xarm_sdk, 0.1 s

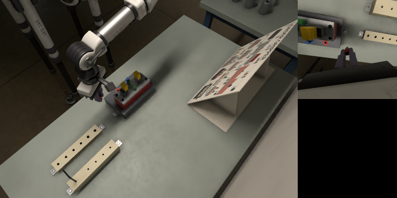R 592 -214 126, 0 0 -100, 37 -93 0, 12. Base. Camera 1019 -389 823, -35 36 -87, 74 67 -2
arm.set_servo_cartesian([592.3, -213.8, 126.3, -180.0, -0.3, 22.0])
arm.set_gripper_position(96)
base.move(0.0, 0.0, 0.0)

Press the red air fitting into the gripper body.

arm.set_servo_cartesian([585.6, -165.2, 134.4, -179.8, 0.0, 26.2])
arm.set_gripper_position(3)
base.move(0.0, -0.1, 0.0)
